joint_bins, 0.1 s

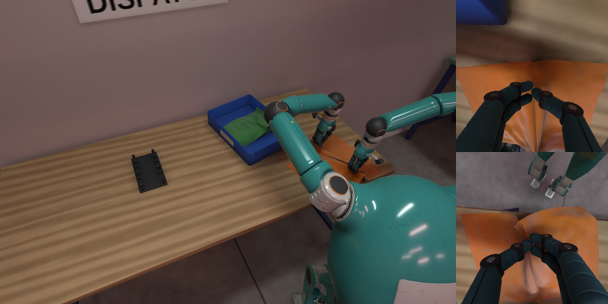R joints 139 41 -96 119 111 -67 -23, 342 13 70, 0 -1 -100, -54 84 0, 0, tips 0 -9 145, 12 4 146, -12 4 146. L joints 123 61 -90 102 -75 81 9, 497 130 70, -1 1 -100, 56 -83 -1, 0, tips 0 7 144, 12 -6 146, -12 -6 146. Torso joints 408. Base. Camera -447 548 977, 69 1 -72, 2 -100 1

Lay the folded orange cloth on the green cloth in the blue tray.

128 128 128 128 128 128 128 0 128 128 128 128 128 128 128 128 128 128 128 128 129 128 127 129 102 128 132 128 128 121 128 128 123 128 128 128 128 128
